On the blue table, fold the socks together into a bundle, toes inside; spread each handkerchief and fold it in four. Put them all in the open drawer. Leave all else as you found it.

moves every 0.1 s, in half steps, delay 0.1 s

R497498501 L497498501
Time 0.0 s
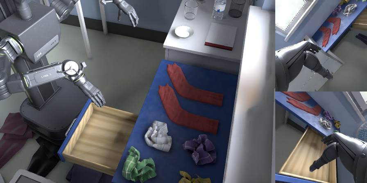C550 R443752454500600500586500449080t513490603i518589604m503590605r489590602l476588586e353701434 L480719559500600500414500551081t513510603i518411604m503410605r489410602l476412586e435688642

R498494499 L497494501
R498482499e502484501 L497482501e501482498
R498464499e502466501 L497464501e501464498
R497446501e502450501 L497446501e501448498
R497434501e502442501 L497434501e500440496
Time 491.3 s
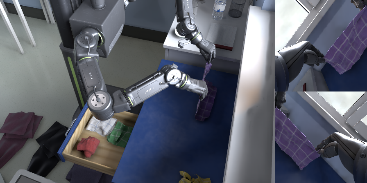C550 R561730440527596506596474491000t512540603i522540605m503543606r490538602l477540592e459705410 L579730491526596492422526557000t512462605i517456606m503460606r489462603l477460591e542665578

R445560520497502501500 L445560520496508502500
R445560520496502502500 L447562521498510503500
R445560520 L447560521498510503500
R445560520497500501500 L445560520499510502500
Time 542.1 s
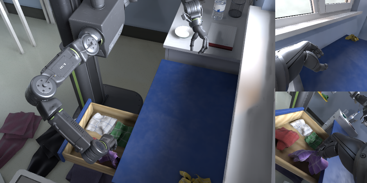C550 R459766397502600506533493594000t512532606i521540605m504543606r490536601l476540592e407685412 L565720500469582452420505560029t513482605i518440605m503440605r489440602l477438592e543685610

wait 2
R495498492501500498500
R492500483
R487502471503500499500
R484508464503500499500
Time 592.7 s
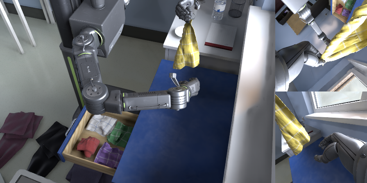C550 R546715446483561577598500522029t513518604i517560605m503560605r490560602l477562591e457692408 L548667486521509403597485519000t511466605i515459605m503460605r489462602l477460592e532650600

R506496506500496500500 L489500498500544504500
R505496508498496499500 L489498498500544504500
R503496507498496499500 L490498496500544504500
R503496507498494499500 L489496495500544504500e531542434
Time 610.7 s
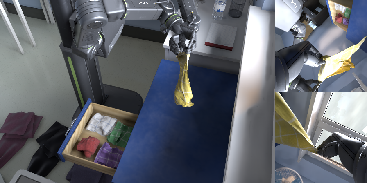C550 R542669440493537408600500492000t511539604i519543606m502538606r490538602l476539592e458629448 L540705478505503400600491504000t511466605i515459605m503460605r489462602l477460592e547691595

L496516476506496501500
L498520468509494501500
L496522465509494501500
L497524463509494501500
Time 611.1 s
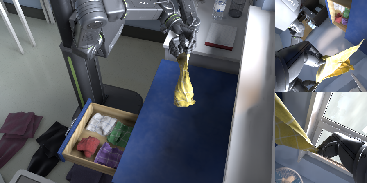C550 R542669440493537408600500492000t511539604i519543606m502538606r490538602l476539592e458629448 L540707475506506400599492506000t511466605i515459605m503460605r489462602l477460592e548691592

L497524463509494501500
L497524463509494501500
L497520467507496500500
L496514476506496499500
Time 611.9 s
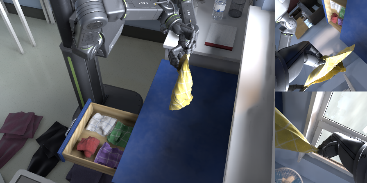C550 R542669440493537408600500492000t511539604i519543606m502538606r490538602l476539592e458629448 L540714465511513402599491510000t511466605i515459605m503460605r489462602l477460592e549690582

hold
hold
L500496512502498508500t504478490m501504497r500499501l500499500
L502494520504496517500t503489495i502505498m500497499r499492501l499495501
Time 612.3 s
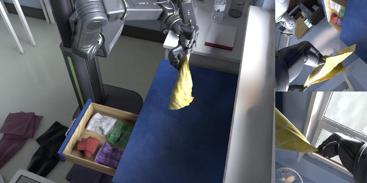C550 R542669440493537408600500492000t511539604i519543606m502538606r490538602l476539592e458629448 L540714465511514402599491510000t511466605i515459605m503460605r489462602l477460592e549691582

L505490529508492529500t502506499i502492500m500487500r499485501l498485501
L507490535510490537500t502515500i502482501m500481501r499480500l500481500
L508490533512490542500t502517500i502480501m500483500r500485500l500484500
L508490529509492546500t502515500i502484500m500490500r501491499l501492499
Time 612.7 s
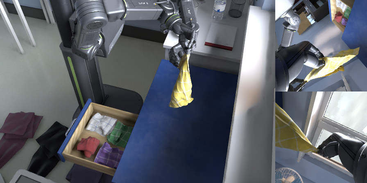C550 R542669440493537408600500492000t511539604i519543606m502538606r490538602l476539592e458629448 L541713469513519403599504513006t511470604i516453605m503449605r488449603l475448593e548690586

L507490523508492545500t500506500i501494499r501496500l501495499
L506492520507492546500t500501500i500500499r501498500
L506494518507492546500t500498500
L507494516507492546500
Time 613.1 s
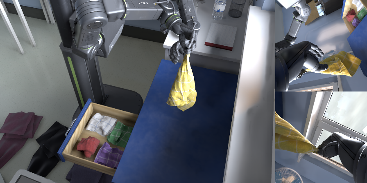C550 R542669440493537408600500492000t511539604i519543606m502538606r490538602l476539592e458629448 L542712473511527404594528519031t513483604i518439605m503439605r489440602l477438592e548692591

L508494514507492546500t500499500
L507494511507492546500
L507494511507492546500e499508509
L507494511508494545500
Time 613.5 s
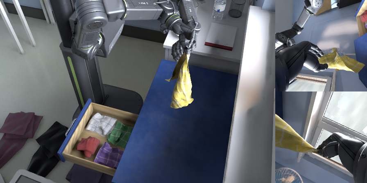C550 R542669440493537408600500492000t511539604i519543606m502538606r490538602l476539592e458629448 L544711476508534406582551525029t513482604i518440605m503439605r490440602l477438592e548695594

L505496510509494546500
L505496510509494546500
L506496509509492546500
L506496509509494546500
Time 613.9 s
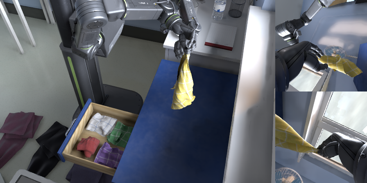C550 R542668440493537408600500492000t511539604i519543606m502538606r490538602l476539592e458629448 L545711477501540408565569531029t513482604i518440605m503439605r490440602l477438592e547695595

L506496509512494545500
L506498509512496545500
L507498507515498544500
L507498507515500544500
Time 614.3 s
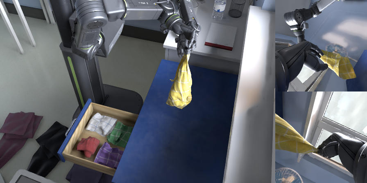C550 R542669440493537408600500492000t511539604i519543606m502538606r490538602l476539592e458629448 L546711479493545411544581538029t513482604i518440605m503439605r490440602l477438592e547696597

L507498507515500544500
L507498507515502544500
L507498507515502544500
L509500505518502544500
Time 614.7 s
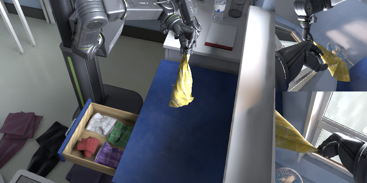C550 R542669440493537408600500492000t511539604i519543606m502538606r490538602l476539592e458629448 L547711480481549415523586545029t513482604i518440605m503439605r490440602l477438592e547694597

L507500504518502544500
L507500504516500543500
L505500503515500544500
L506500501515498544500e500480493
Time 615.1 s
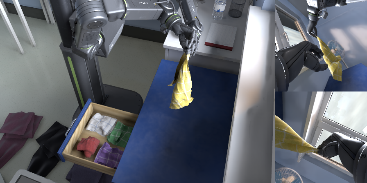C550 R542669440493537408600500492000t511539604i519543606m502538606r490538602l476539592e458629448 L548711481467551420502585553029t513482604i518440605m503439605r490440602l477438592e547691597

L504502500515496544500
L504502500518492544500
L503500499519490542500
L503500499520488540500
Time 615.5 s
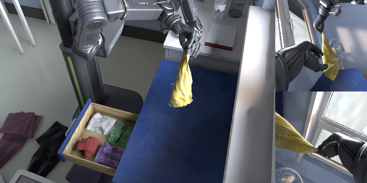C550 R542669440493537408600500492000t511539604i519543606m502538606r490538602l476539592e458629448 L549711481456548424480577560029t513482604i518440605m503439605r490440602l477438592e547688596

L503500499522486537500
L501500498525486536500
L501500498527484533500
L501500498528484531500
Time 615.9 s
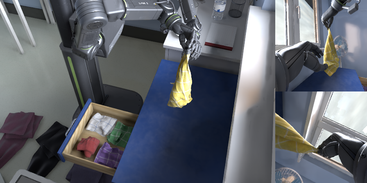C550 R542668440493537408600500492000t511539604i519543606m502538606r490538602l476539592e458629448 L550711481451547426459562567029t513482604i518440605m503439605r490440602l477438592e547686597

L500500500529484529500
L500500500527482528500
L500500500527482528500
L501500498528482527500
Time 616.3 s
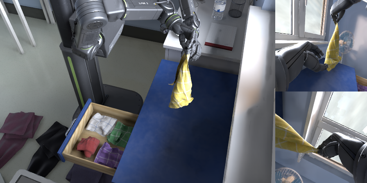C550 R542668440493537408600500492000t511539604i519543606m502538606r490538602l476539592e458629448 L550712481449549429443543571029t513482604i518440605m503439605r490440602l477438592e545679597

L501500498528482527500
L499500497529482525500
L498500499529482525500
L498500499529482525500
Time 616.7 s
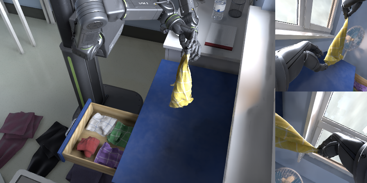C550 R542669440493537408600500492000t511539604i519543606m502538606r490538602l476539592e458629448 L551712481448552432431522569029t513482604i518440605m503439605r490440602l477438592e543670595

L500500500525484520500
L500498500519488514500
hold
L499498502505496503500
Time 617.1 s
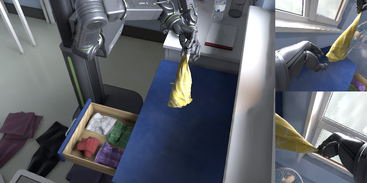C550 R542668440493537408600500492000t511539604i519543606m502538606r490538602l476539592e458629448 L551712480447555435424503564029t513482604i518440605m503439605r490440602l477438592e538657588

hold
hold
hold
hold
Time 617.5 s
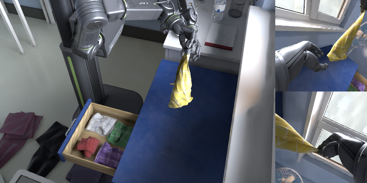C550 R542669440493537408600500492000t511539604i519543606m502538606r490538602l476539592e458629448 L551712481448556436422500563029t513482604i518440605m503439605r490440602l477438592e537655587

hold
hold
L496500500
hold
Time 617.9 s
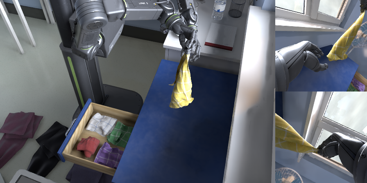C550 R542669440493537408600500492000t511539604i519543606m502538606r490538602l476539592e458629448 L551712481448556436422500563029t513482604i518440605m503439605r490440602l477438592e537655587

hold
hold
hold
hold
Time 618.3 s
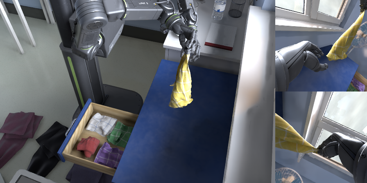C550 R542669440493537408600500492000t511539604i519543606m502538606r490538602l476539592e458629448 L551712480448556436422500563029t513482604i518440605m503439605r490440602l477438592e537655587

hold
hold
hold
hold
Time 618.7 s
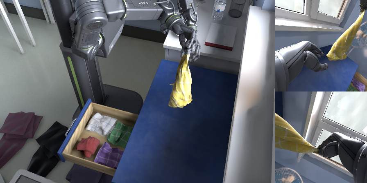C550 R542669440493537408600500492000t511539604i519543606m502538606r490538602l476539592e458629448 L551712480448556436422500563029t513482604i518440605m503439605r490440602l477438592e537655587

hold
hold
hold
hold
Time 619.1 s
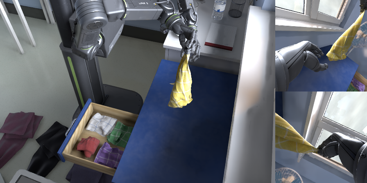C550 R542669440493537408600500492000t511539604i519543606m502538606r490538602l476539592e458629448 L551712480448556436422500563029t513482604i518440605m503439605r490440602l477438592e537655587

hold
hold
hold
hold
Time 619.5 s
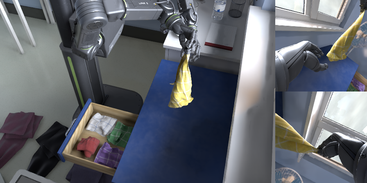C550 R542669440493537408600500492000t511539604i519543606m502538606r490538602l476539592e458629448 L551712480448556436422500563029t513482604i518440605m503439605r490440602l477438592e537655587

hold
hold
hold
R500500500499500506500
R500500500496500514500
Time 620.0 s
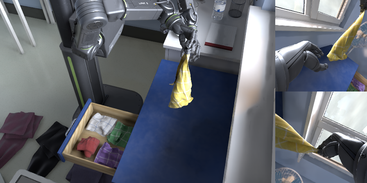C550 R542669440493537408600500492000t511539604i519543606m502538606r490538602l476539592e458629448 L551712480448556436422500563029t513482604i518440605m503439605r490440602l477438592e537655587

R503500499493498524500
R503500499488498530500
R503500499487498537500e520494524
R503500499486498538500t504519491
